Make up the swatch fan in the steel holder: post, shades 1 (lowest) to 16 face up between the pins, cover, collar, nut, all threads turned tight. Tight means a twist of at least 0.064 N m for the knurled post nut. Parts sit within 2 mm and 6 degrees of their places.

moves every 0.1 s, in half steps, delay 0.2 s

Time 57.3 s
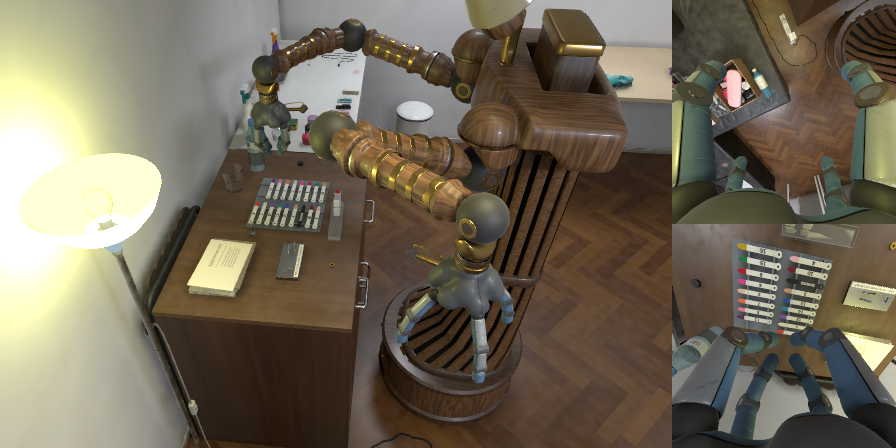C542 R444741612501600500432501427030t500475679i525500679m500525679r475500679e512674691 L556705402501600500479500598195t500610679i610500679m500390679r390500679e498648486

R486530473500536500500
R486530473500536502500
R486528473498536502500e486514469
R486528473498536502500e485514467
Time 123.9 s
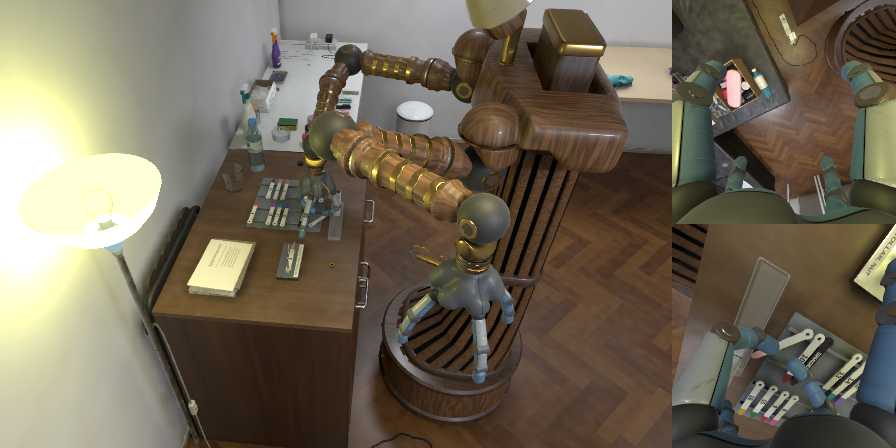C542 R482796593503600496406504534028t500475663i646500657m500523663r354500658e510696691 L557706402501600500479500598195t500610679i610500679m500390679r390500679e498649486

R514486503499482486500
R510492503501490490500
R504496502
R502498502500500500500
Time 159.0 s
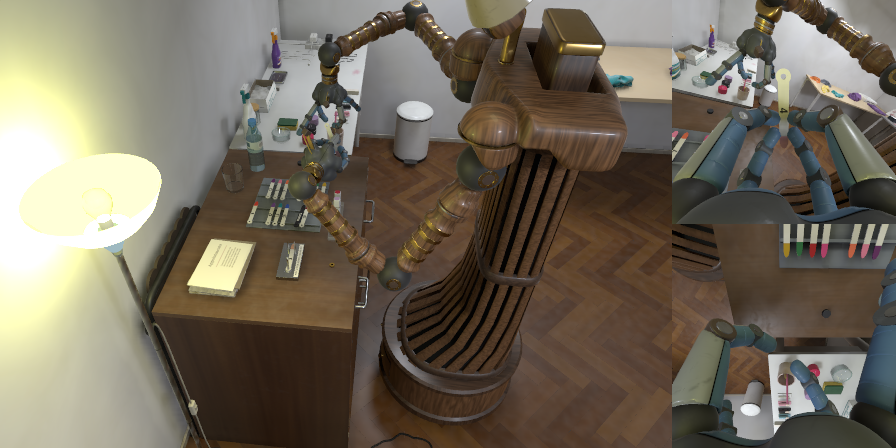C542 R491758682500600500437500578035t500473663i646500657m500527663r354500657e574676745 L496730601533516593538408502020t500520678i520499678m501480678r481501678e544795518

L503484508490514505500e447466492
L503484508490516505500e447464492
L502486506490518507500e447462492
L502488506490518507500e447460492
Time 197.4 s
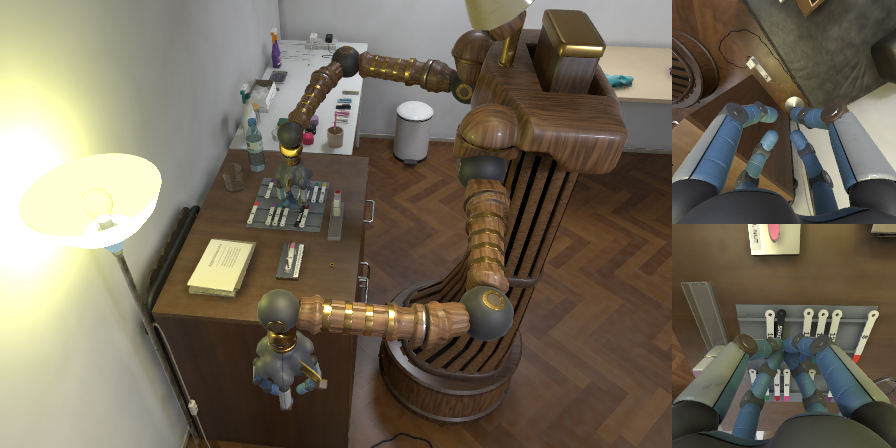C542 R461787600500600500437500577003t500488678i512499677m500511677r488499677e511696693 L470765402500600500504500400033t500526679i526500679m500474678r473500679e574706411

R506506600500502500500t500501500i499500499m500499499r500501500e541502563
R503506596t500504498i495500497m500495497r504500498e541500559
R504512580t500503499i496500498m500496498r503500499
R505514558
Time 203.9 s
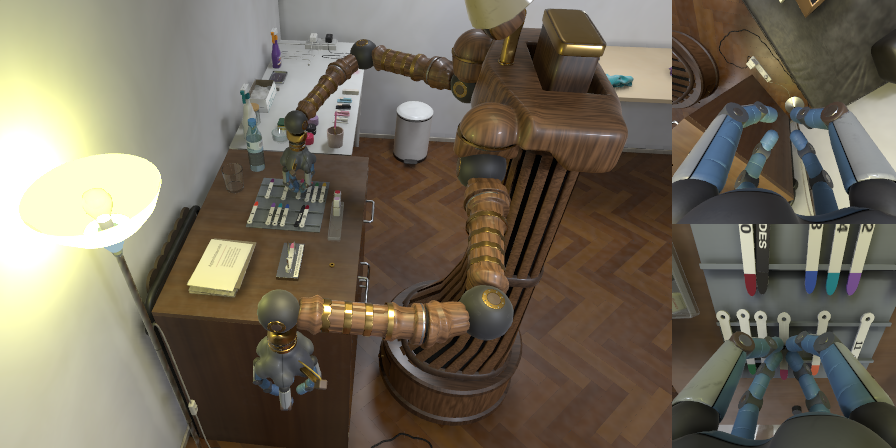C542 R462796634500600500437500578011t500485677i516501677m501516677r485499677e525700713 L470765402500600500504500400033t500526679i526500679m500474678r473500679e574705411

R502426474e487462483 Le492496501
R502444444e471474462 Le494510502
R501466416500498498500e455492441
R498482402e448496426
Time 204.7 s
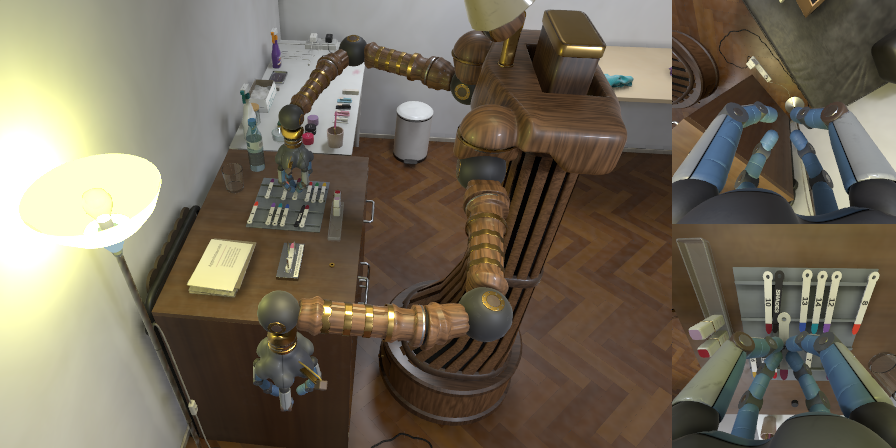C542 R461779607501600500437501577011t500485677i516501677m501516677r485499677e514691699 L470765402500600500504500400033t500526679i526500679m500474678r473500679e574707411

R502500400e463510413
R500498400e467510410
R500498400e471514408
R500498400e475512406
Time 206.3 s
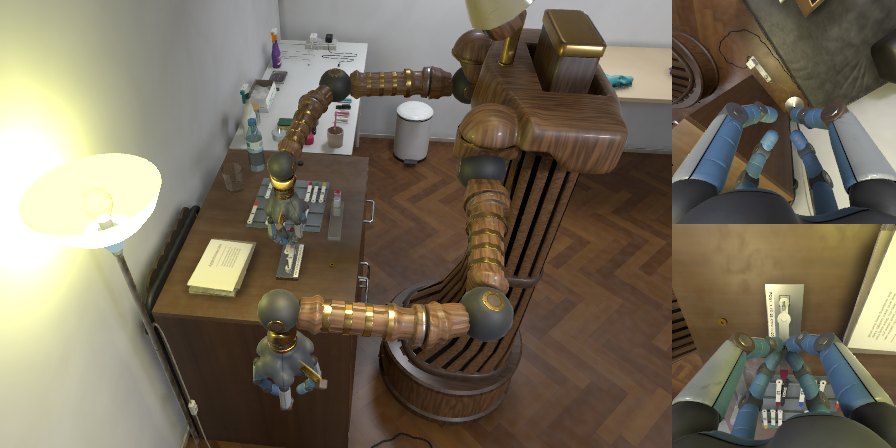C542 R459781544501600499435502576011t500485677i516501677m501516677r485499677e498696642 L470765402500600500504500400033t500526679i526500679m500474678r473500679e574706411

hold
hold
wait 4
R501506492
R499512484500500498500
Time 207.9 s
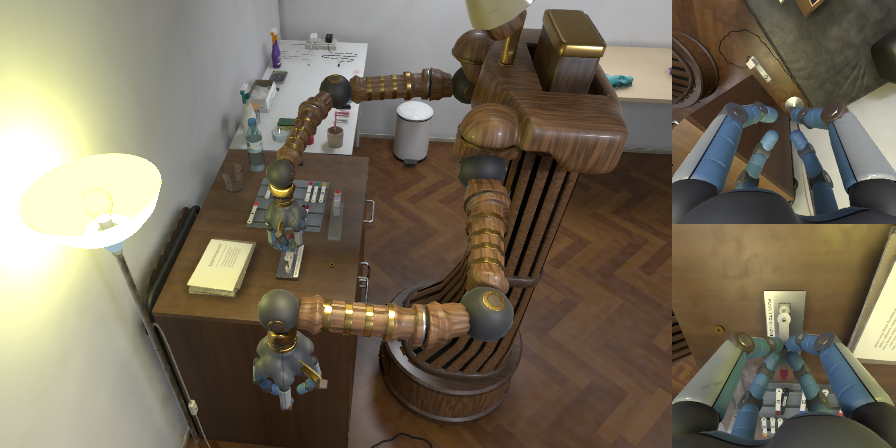C542 R459787542502600498436503576011t500485677i516501677m501516677r485499677e498700639 L470765402500600500504500400033t500526679i526500679m500474678r473500679e574706411

R502530502
R502528502
R502524502
R502514502
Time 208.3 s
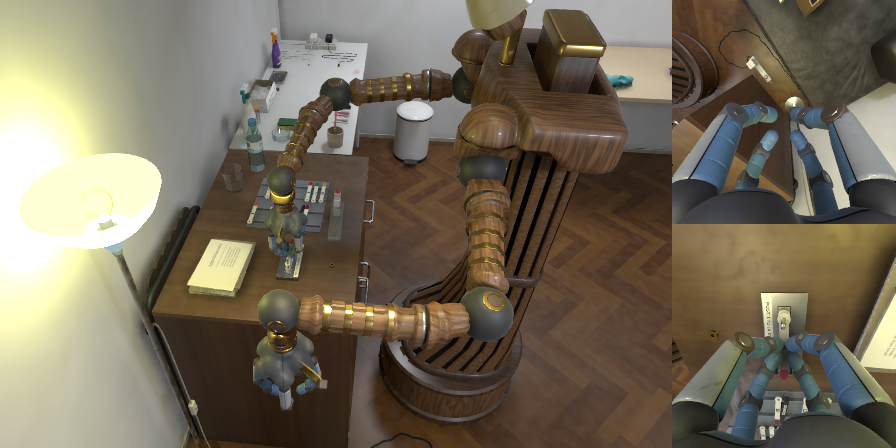C542 R459793542502600499435503576011t500485677i516501677m501516677r485499677e498702638 L470765402500600500504500400033t500526679i526500679m500474678r473500679e574706411

R504506502t500499499i498499498m499499499r502501498
Rt500493501i505499501m499506501r494501500
R502500502t500488502i510499502m499511502r489502502
Rt500489502i511499502m499511502r488502502
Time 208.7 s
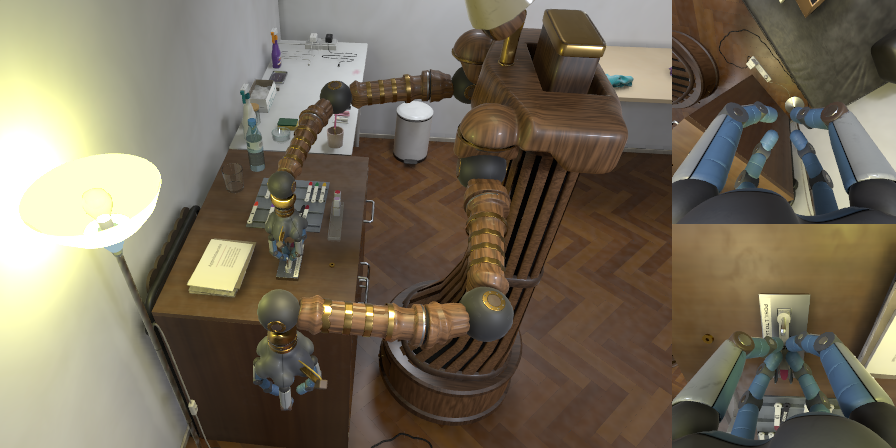C542 R459796542502600499435503576012t500485677i517501677m501516676r484498677e498705637 L470765402500600500504500400033t500526679i526500679m500474678r473500679e574706411

Rm499508502r492501502
Ri503500500m500503501r497500500
hold
hold
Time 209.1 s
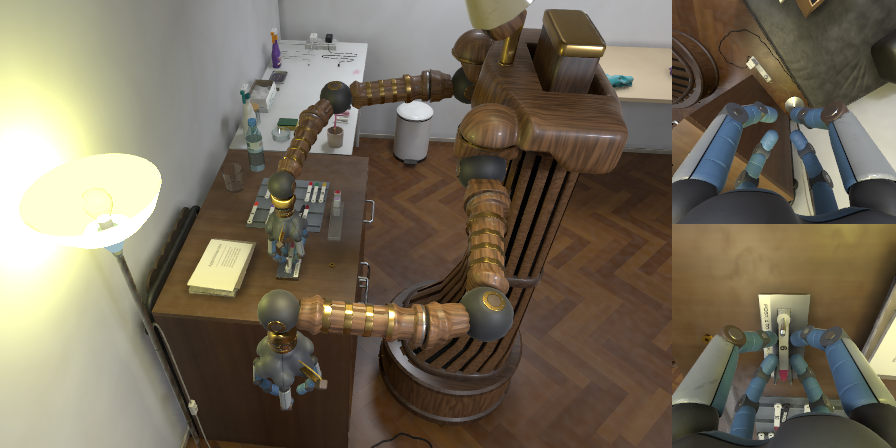C542 R459797542502600498435503576036t500472679i527500678m500528679r473500678e498705637 L470765402500600500504500400033t500526679i526500679m500474678r473500679e574706411

hold
R502480502
R502460502
R502436504e498468498
R503428508e498458502
R499452532
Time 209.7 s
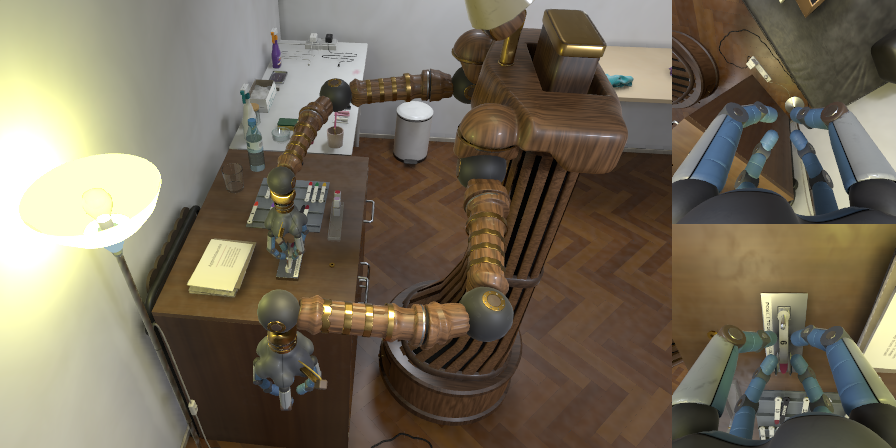C542 R459789542502600498436503576036t500472679i527500678m500528679r473500678e498701639 L470765402500600500504500400033t500526679i526500679m500474678r473500679e574706411

R495488563t500503500i498500500m500497500r502500500
R491504587t500502499i498500499m500497498r502500499
R490506597500502500500t500505498i494500498m500492497r507500498e506502576
R488504601t500499500i500500501m499500500r499500500e508494572
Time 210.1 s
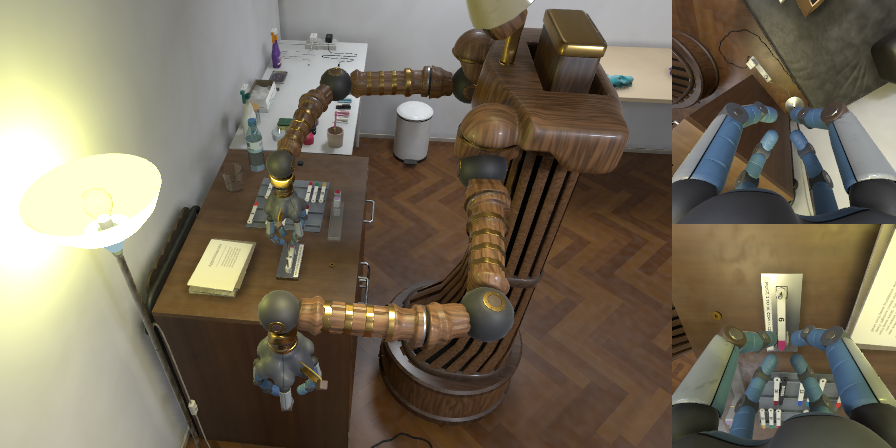C542 R458783551502600498435502576033t500474679i527500678m500526679r474500678e498697645 L470765402500600500504500400033t500526679i526500679m500474678r473500679e574706411

R490504601t500502499i498500499m500497499r502500499e512498573
R492506601502500500500t500504498i494500497m500494497r505500497e516502573
R490508601502502500500t500505498e517506569
R488504601i496500498m500496498e519500567
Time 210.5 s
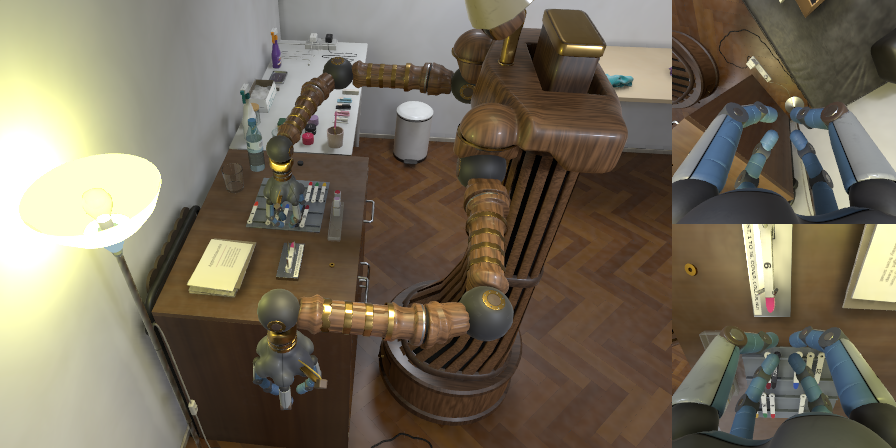C542 R455785573501600498436502577027t500476677i524500677m500522677r476500677e500696664 L470765402500600500504500400033t500526679i526500679m500474678r473500679e574706411

R490508603r502500500e521502565
R490504601t500495503i507500504m500507504r493500504e525500566
R490504601502500502500t500498502i502500502m500503502r497500502e527500562 Le492504503
R490506601502502502500t500497502i504500503m500505503r496500503e529502560
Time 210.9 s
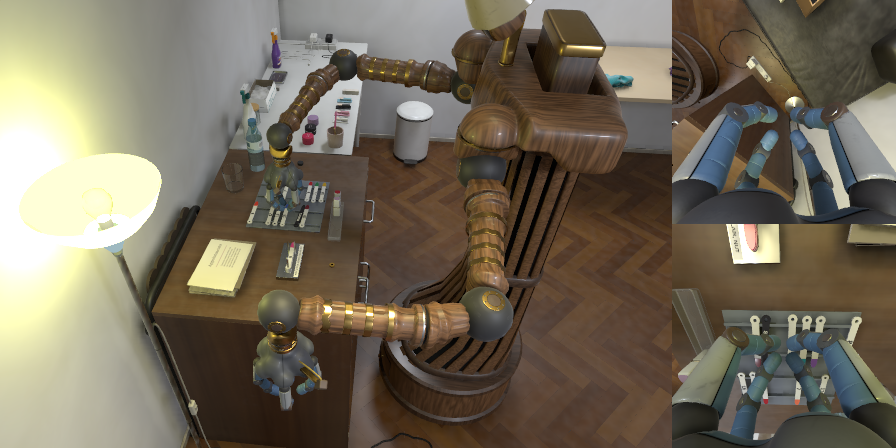C542 R453786595501600499437502577018t500480676i519500675m500517675r481500675e506696682 L470765402500600500504500400033t500526679i526500679m500474678r473500679e574706411

R488506601t500501500i499500500m500500501r501500500e531502558
R490508601t500504498i495500498m500495498r506500498e530508554
R490508597t500499501i501500501m500502501r499500501e530504548 Le494496500
R492510579e521504532
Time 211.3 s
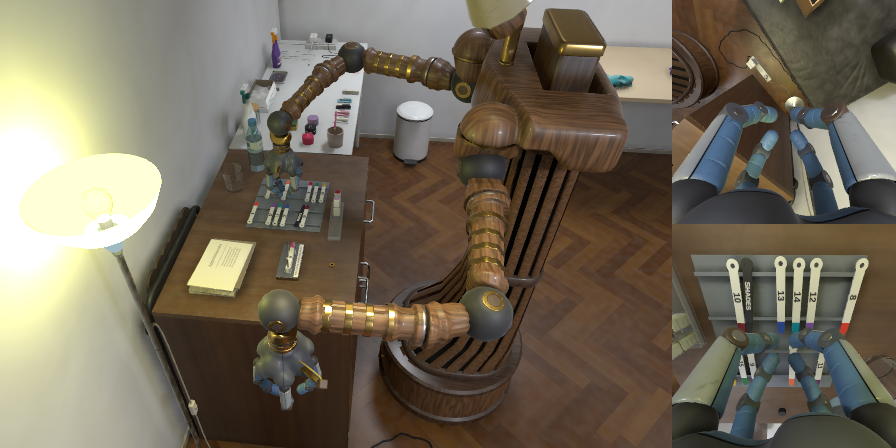C542 R450788618500600499437501578025t500477678i522500678m500522678r478500678e513696697 L470765402500600500504500400033t500526679i526500679m500474678r473500679e574706411

R495512559502502502500m500504502e516506523
R499516536e507510510
R500516520
R501512510
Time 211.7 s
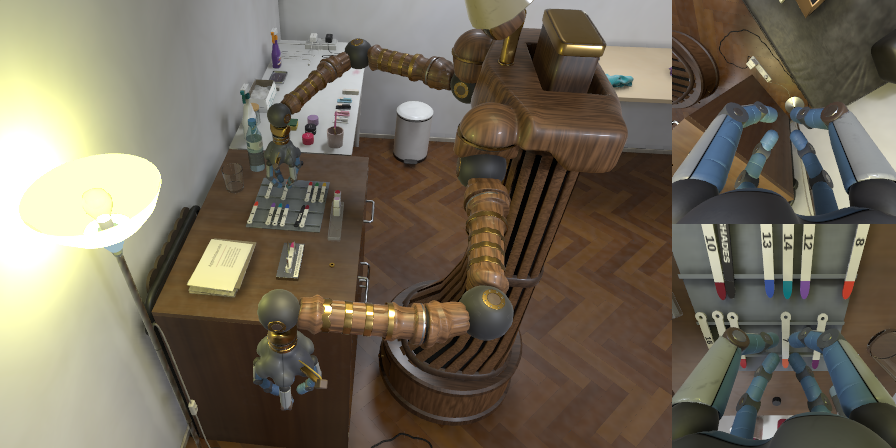C542 R448791633500600500438500578028t500476679i523500679m500523679r477500679e519697706 L470765402500600500504500400033t500526679i526500679m500474678r473500679e574706411

R502504504
hold
hold
hold
hold
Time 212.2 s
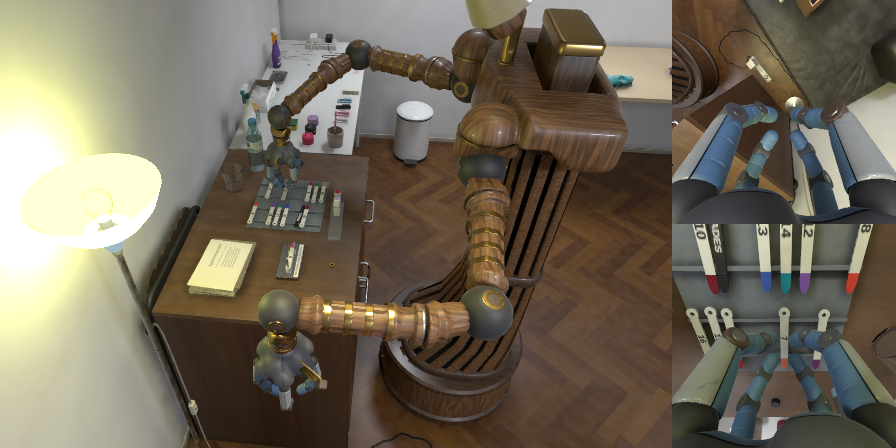C542 R448793635500600500438499578028t500476679i523500679m500524679r476500679e520698707 L470765402500600500504500400033t500526679i526500679m500474678r473500679e574706411

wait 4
R500516502
R500532502498500500500
R502532502
R502522502
R502512502
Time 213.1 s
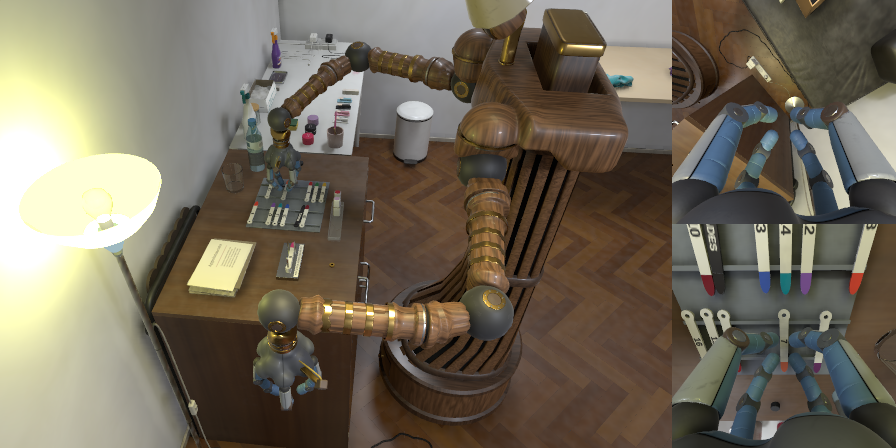C542 R448796635500600500438500578028t500476679i523500679m500524679r476500679e520701707 L470765402500600500504500400033t500526679i526500679m500474678r473500679e574706411

R502506502500500500500
R502504502
hold
hold
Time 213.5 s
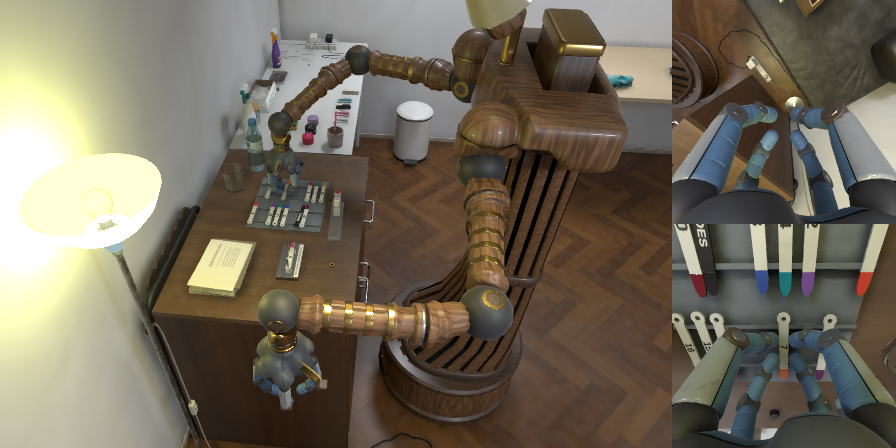C542 R448800635500600500438500578028t500476679i523500679m500524679r476500679e520703707 L470765402500600500504500400033t500526679i526500679m500474678r473500679e574706411

Rt500503500i497500500m500497500r503500500
Rt500506500i495500500m500495500r505500500
Ri495500500m500495500r505500500
Rt500501500i499500500m500497500r506500500
Rt500503497i495500497m500495497r504500497
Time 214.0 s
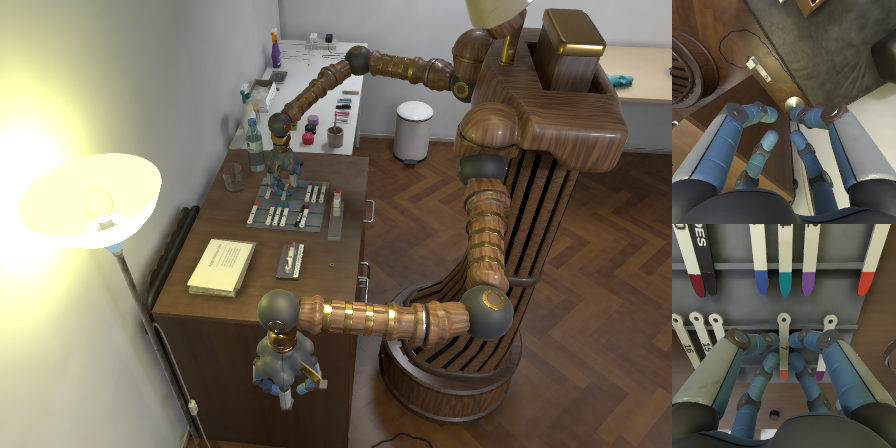C542 R448801635500600500438500578023t500479679i522500679m500522679r478500679e520704707 L470765402500600500504500400033t500526679i526500679m500474678r473500679e574706411

Rt500506496i491500495m500492495r507500495
hold
Ri495499497
Ri495499498m499495498r505501498
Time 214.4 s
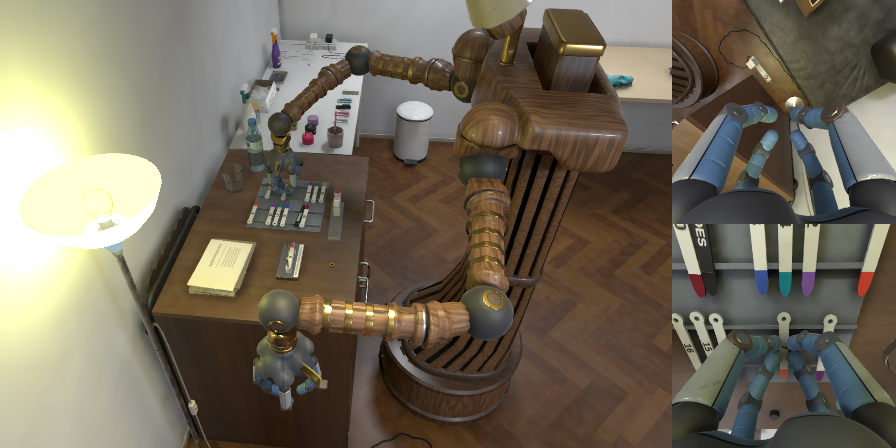C542 R448800635500600500438500578013t500484677i516501677m501516677r483499677e520703707 L470765402500600500504500400033t500526679i526500679m500474678r473500679e574706411

Rt500502499
hold
R502498500i495499497
R502488500e493490492
R502474502e496484496
R502456502r505501497e500476502
R504440500e500470502
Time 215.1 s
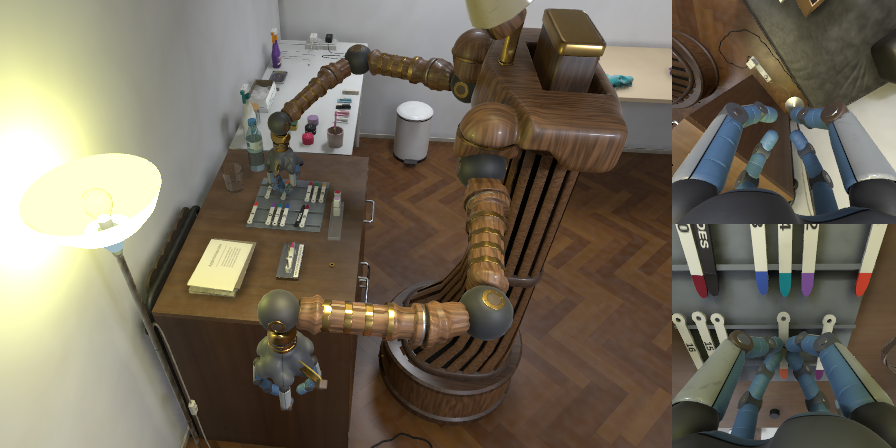C542 R448799635500600500438500578012t500484677i516501677m501516677r484499677e520702706 L470765402500600500504500400033t500526679i526500679m500474678r473500679e574706411

R505428490e494462494
R506426473
R509444441500498498500
R513466415e464488445
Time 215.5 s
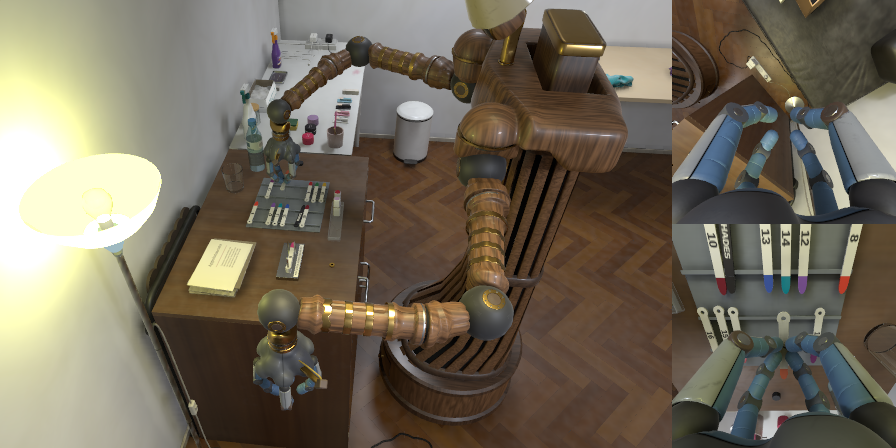C542 R448785633500600500438500578012t500484677i516501677m501516677r484499677e520695707 L470765402500600500504500400033t500526679i526500679m500474678r473500679e574706411

R514484401e461494437
R516494398e463502435
R518500398498498500500e462504429
R518500398
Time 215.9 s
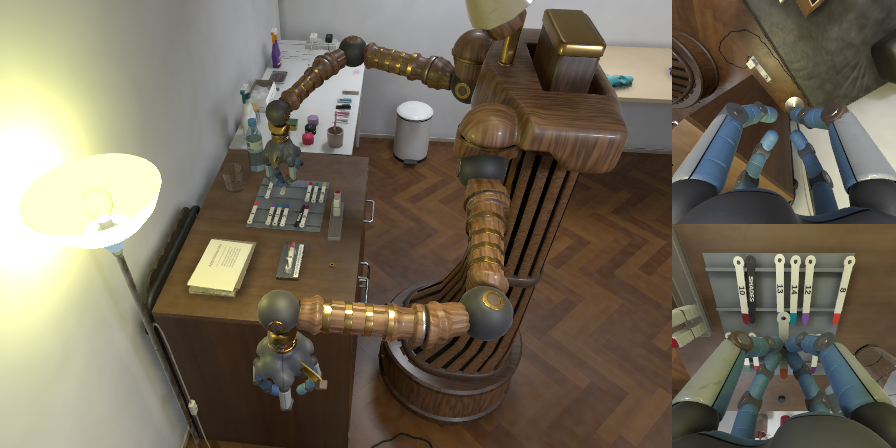C542 R450779614501600500437500578012t500484677i516501677m501516677r484499677e514691698 L470765402500600500504500400033t500526679i526500679m500474678r473500679e574706411

R516498398
R518498398e468508418
R516498398e469506412
R516498396498498500500e473508410
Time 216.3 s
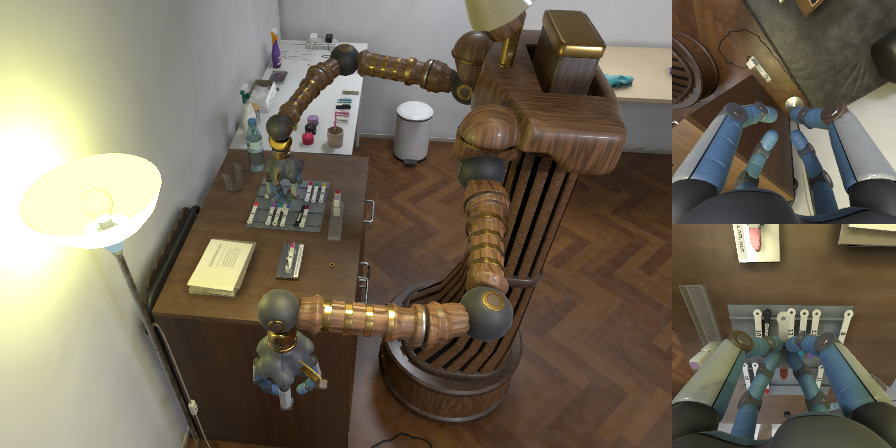C542 R454779588501600499437501577012t500484677i516501677m501516677r484499677e505692678 L470765402500600500504500400033t500526679i526500679m500474678r473500679e574706411

R518500396e477512410
R518498398e481512407
R516498398e485510407
R516500402e489512409
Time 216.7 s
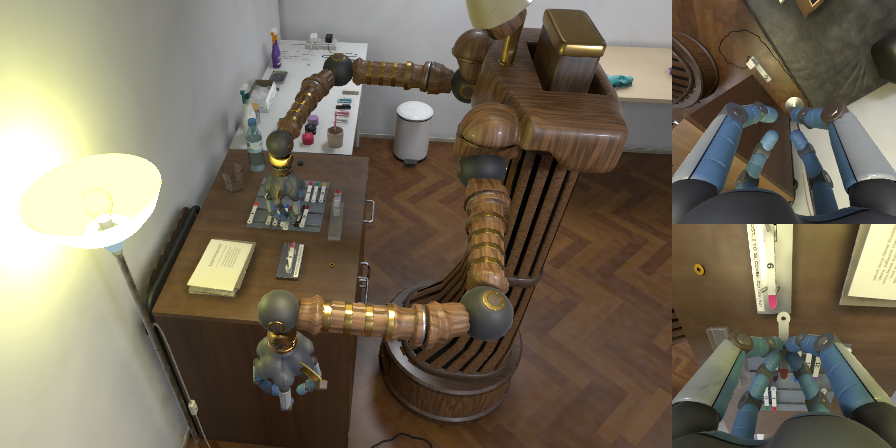C542 R456779567502600499436502577012t500484677i516501677m501516677r484499677e500693664 L470765402500600500504500400033t500526679i526500679m500474678r473500679e574706411

R514500423498498500500e494508426
R510504449e498506446
R506504469
R505506484
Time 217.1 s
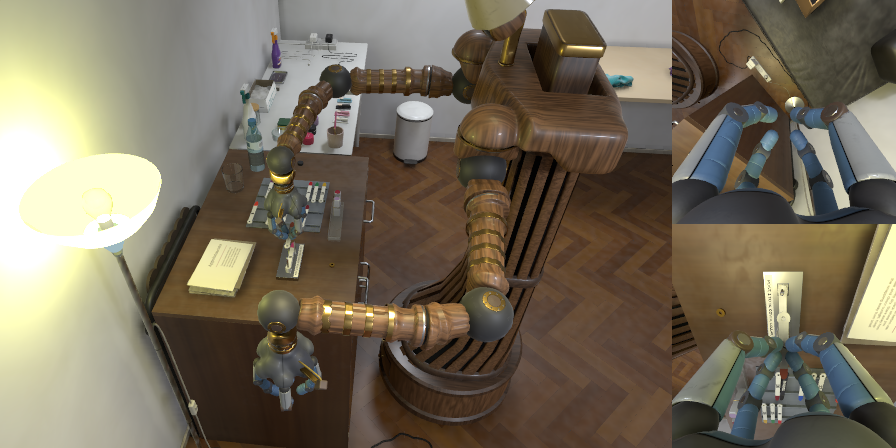C542 R459780548502600499436502576012t500484677i516501677m501516677r484499677e498695646 L470765402500600500504500400033t500526679i526500679m500474678r473500679e574706411

R504504494
hold
hold
hold
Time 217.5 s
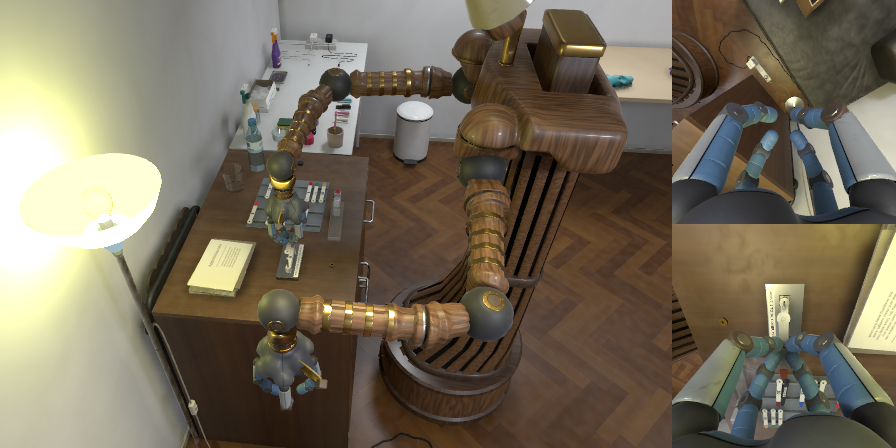C542 R459781544502600499436502576012t500484677i516501677m501516677r484499677e498695641 L470765402500600500504500400033t500526679i526500679m500474678r473500679e574706411

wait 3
R501506492
R501514486502500500500
R501514490
R502510498500500502500
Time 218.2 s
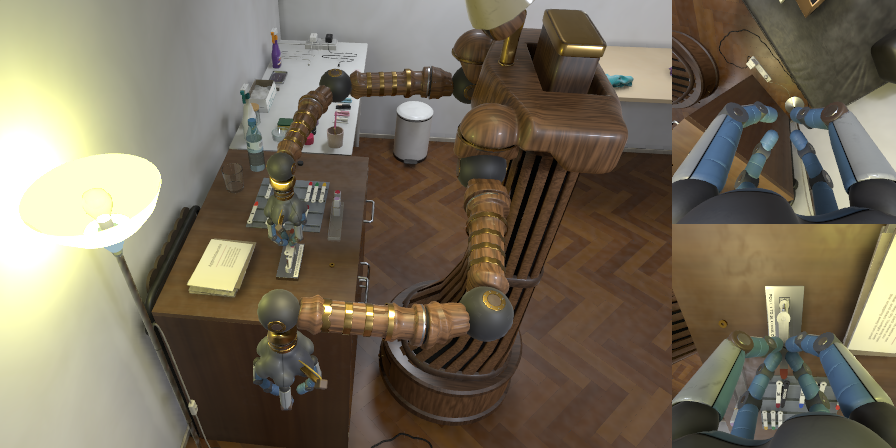C542 R459782543502600499436502576012t500484677i516501677m501516677r484499677e498696641 L470765402500600500504500400033t500526679i526500679m500474678r473500679e574706411

R502510502
R502512504
R502514502
R504516502
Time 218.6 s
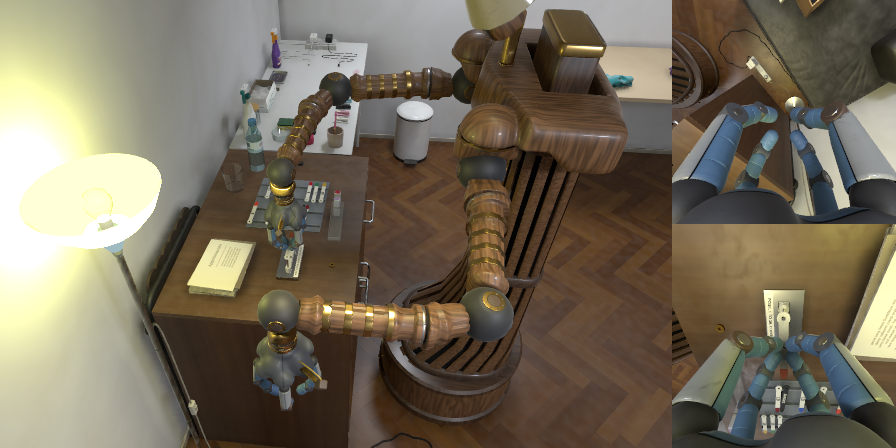C542 R459785542501600499436501576012t500484677i516501677m501516677r484499677e498698638 L470765402500600500504500400033t500526679i526500679m500474678r473500679e574706411

R504520502
R502524502
R502528502e501514486
R502528502
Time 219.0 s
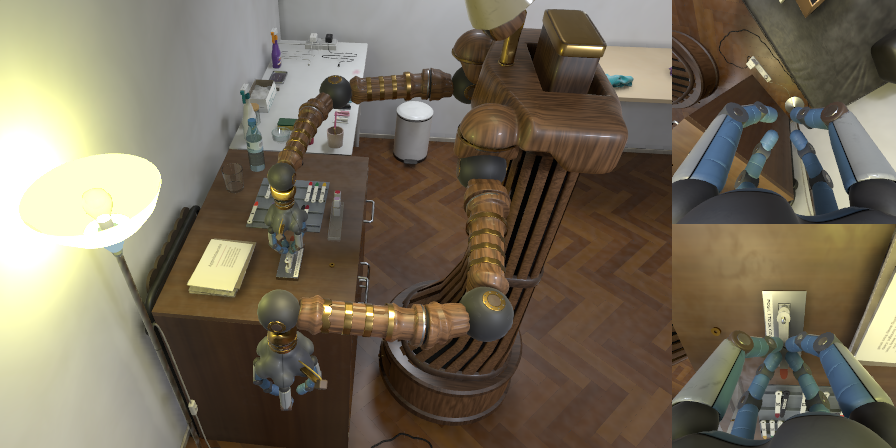C542 R459790542501600499436501576012t500484677i516501677m501516677r484499677e498700638 L470765402500600500504500400033t500526679i526500679m500474678r473500679e574706411

R502520502
R502514502
Rt500499500i499499499m499500499r501501499
Rt500493502i506499501m499507501r494501501
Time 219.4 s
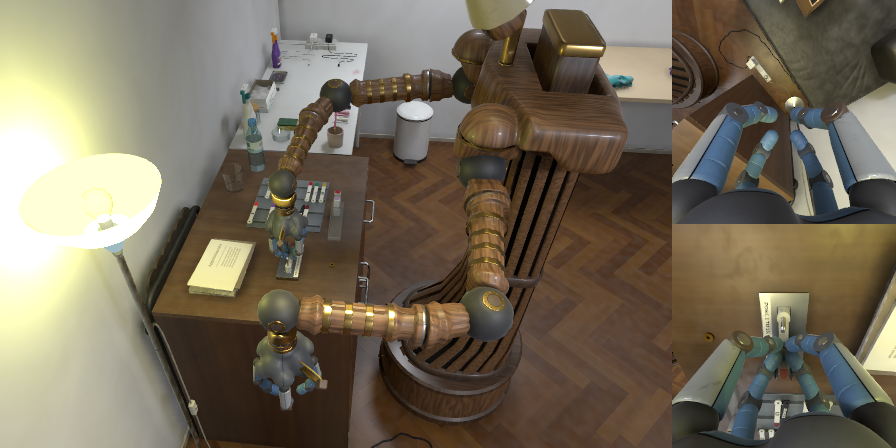C542 R459795542501600499436501576012t500484677i516501677m501516677r484499677e498703637 L470765402500600500504500400033t500526679i526500679m500474678r473500679e574706411

Rt500489502i511499502m499511502r490502502
Rt500489502i512499502m499511502r489502502
Rt500495501i507500502r490501503
Ri503500501m500503501r496500501
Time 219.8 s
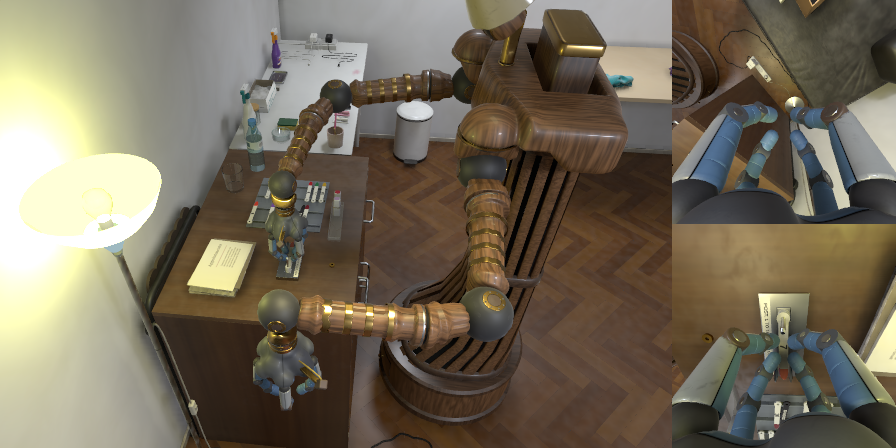C542 R459796542501600499436501576028t500476678i523500678m500523678r478500678e498704637 L470765402500600500504500400033t500526679i526500679m500474678r473500679e574706411

Rr499500500
Rr501500500
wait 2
R502480502
R502460502
R502440504e498468496
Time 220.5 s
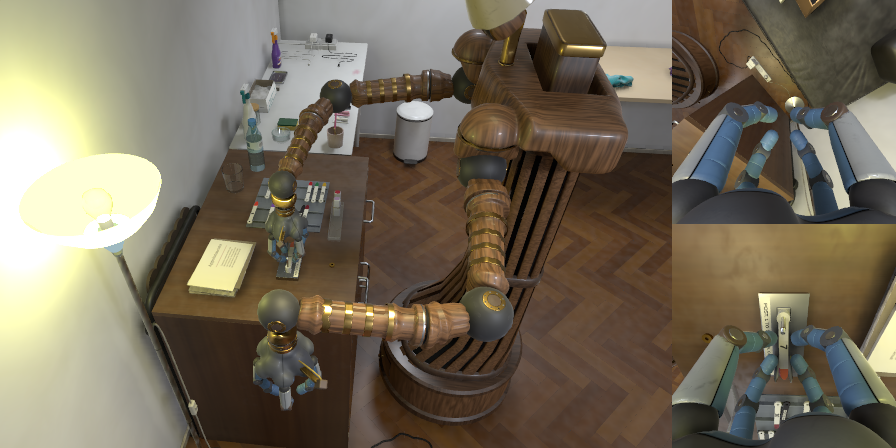C542 R459796542501600499436501576035t500473679i527500679m500528679r473500679e498704637 L470765402500600500504500400033t500526679i526500679m500474678r473500679e574706411

R500430506e498464498
R486454527e499478512
R470490552t500504500i497500500m500497500r503500500
R453508572500502500500t500503498i496500498m500496498r504500498
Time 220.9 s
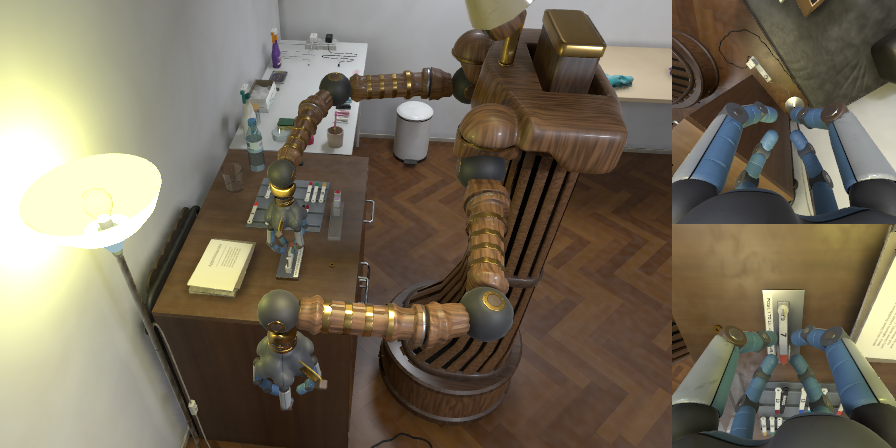C542 R459784542501600499436501576035t500473679i527500679m500528679r473500679e498697639 L470765402500600500504500400033t500526679i526500679m500474678r473500679e574706411

R448510582t500506497i491500496m500491496r509500496
R447508586t500501499i498500499m500498499r502500499e501504538
R446506584t500503500i496500499m500496499r504500499
R446506584502502502500t500504499i495500498m500495498r505500498
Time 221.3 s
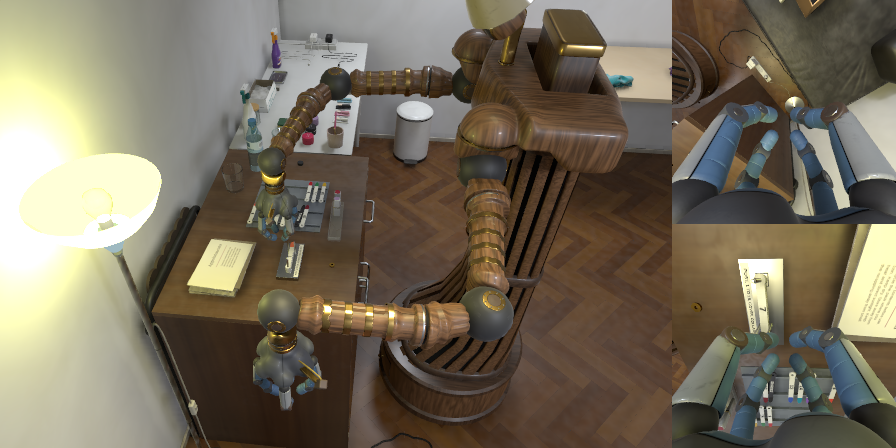C542 R449784557501600499436501577027t500477677i523500677m500523677r477500677e498698649 L470765402500600500504500400033t500526679i526500679m500474678r473500679e574706411

R448508584
R447508586t500497502i504500503m500504503r495500503e504508526
R447508586e506504526
R446508584t500496502r494500503e506506520
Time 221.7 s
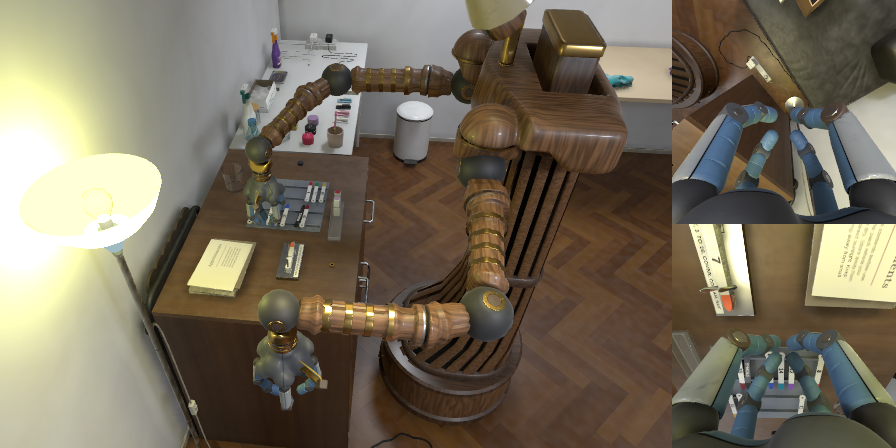C542 R437786575501600500437501577017t500481676i518500675m500518675r483500675e499699658 L470765402500600500504500400033t500526679i526500679m500474678r473500679e574706411

R450510582500502502500
R459512567i501500500m500501500
R472516548
R484516529
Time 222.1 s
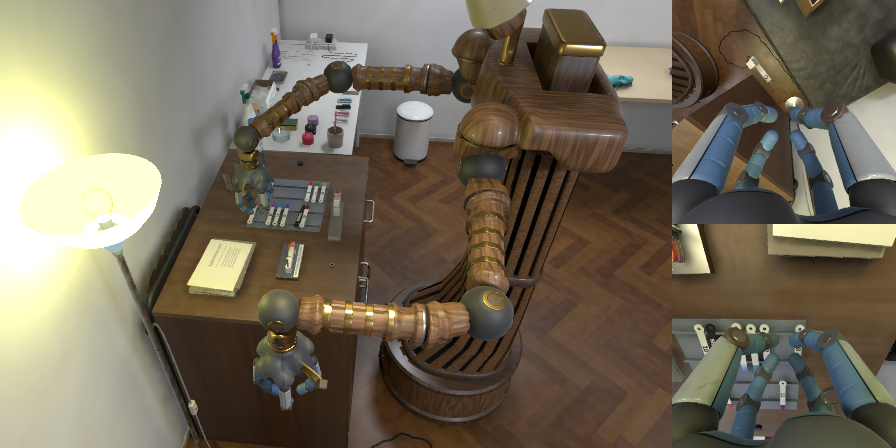C542 R424789596501600500437501578027t500477679i523500679m500523679r476500679e501701665 L470765402500600500504500400033t500526679i526500679m500474678r473500679e574706411

R491516517
R499510508
hold
hold
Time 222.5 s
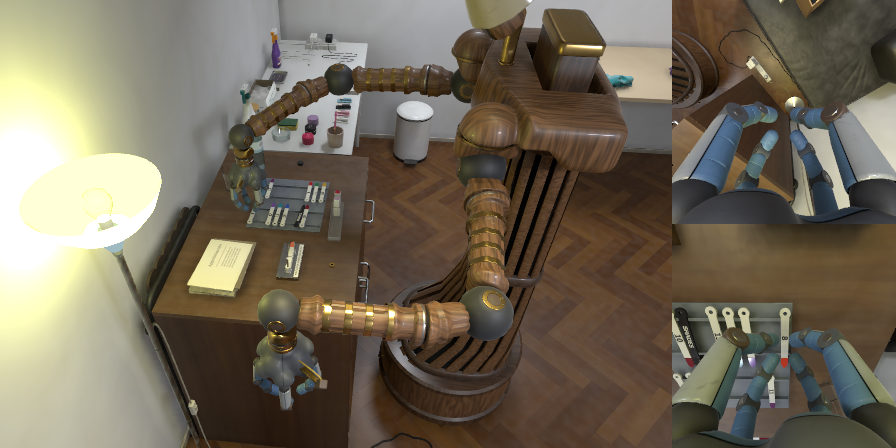C542 R420792601500600500437500578028t500477679i524500679m500524679r476500679e501703666 L470765402500600500504500400033t500526679i526500679m500474678r473500679e574706411

hold
hold
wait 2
R502514500500502500500
R502530500
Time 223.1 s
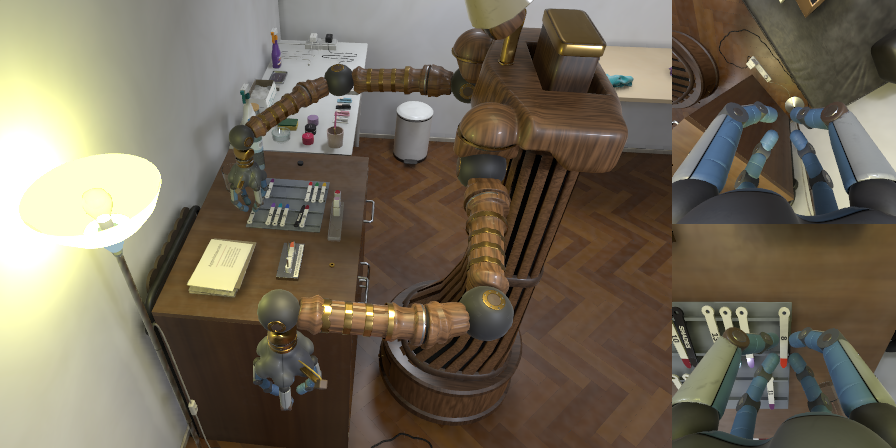C542 R420793602500600500437500578028t500477679i524500679m500524679r476500679e501703666 L470765402500600500504500400033t500526679i526500679m500474678r473500679e574706411

R502530502500502500500e499516484
R502520502
R504512502
R504508502500500502500
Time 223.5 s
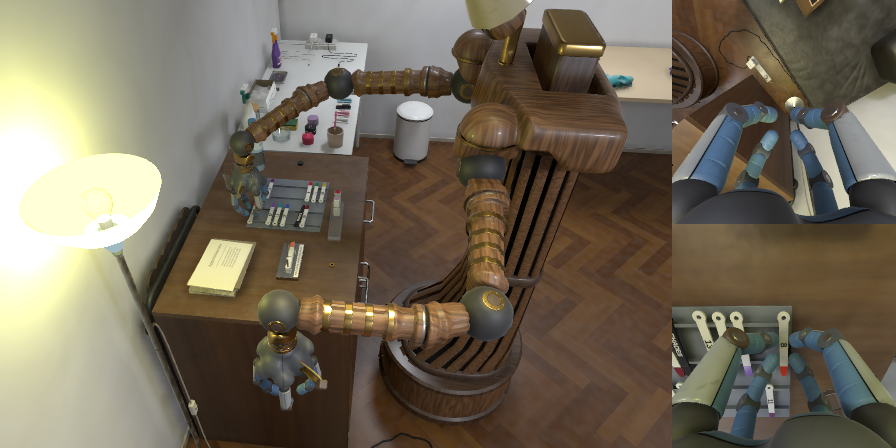C542 R420799601500600500439500579028t500477679i524500679m500524679r476500679e501706664 L470765402500600500504500400033t500526679i526500679m500474678r473500679e574706411

hold
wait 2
Rt500505500i495500500m500495500r505500500
hold
Rt500505500i494500500m500495500r506500500
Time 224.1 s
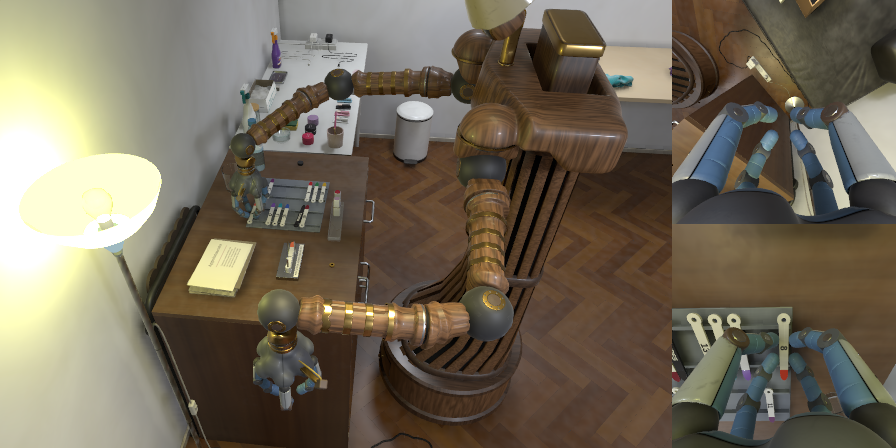C542 R420800601500600500439500579028t500477679i524500679m500524679r476500679e501707665 L470765402500600500504500400033t500526679i526500679m500474678r473500679e574706411

Rt500501499i498500499m500499499r502500499
Rt500504498i494500497m500494497r505500497
Rt500505497i492499495m500492495r508500495
hold
